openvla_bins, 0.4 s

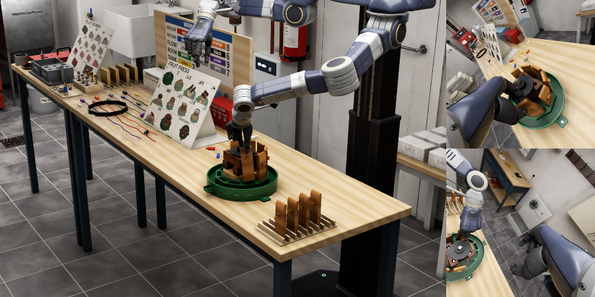R -70 -294 2216, 1 93 37, -45 34 -83, 28, tips 15 17 125, 15 77 125, 6 44 74, -10 40 66, -21 39 60. L 75 -1 2171, 11 92 37, 22 34 -91, 7, tips 14 -36 124, 23 -57 125, 6 -57 125, -10 -43 56, -22 -42 51. Base. Camera 979, -1 -93 -37

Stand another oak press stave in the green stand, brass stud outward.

128 128 128 128 128 128 74 128 128 128 128 128 128 128 128 128 128 128 128 128 128 128 129 133 129 128 129 126 0 128 128 128 128 128 128 128 128 128 128 128 128 128 128 128 128 128 128
